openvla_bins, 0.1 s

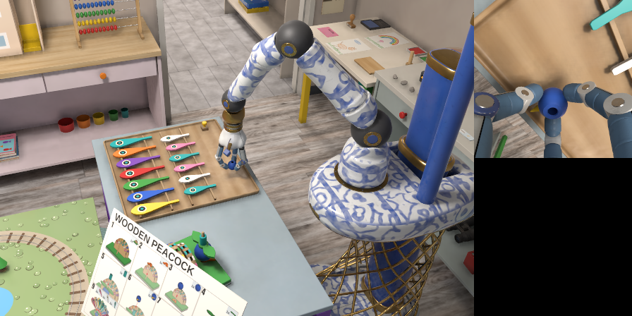R -16 21 1717, -2 79 62, -75 -42 51, 26, tips 0 -20 146, 17 10 147, -20 11 146. Base. Camera 1140, 2 -78 -62

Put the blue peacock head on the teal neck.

127 129 124 126 128 127 19 128 128 128 128 128 128 128 128 128 128 128 128
